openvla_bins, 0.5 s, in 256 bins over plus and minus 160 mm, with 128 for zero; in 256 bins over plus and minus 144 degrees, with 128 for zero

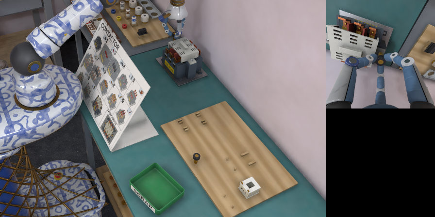R 51 -321 1701, -4 69 72, -28 -70 66, 19, tips 0 -17 146, 16 9 146, -15 9 146. Base. Camera 2006, 4 -68 -73

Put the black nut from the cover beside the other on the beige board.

128 125 126 128 128 128 8 128 128 128 128 128 128 128 128 128 128 128 128
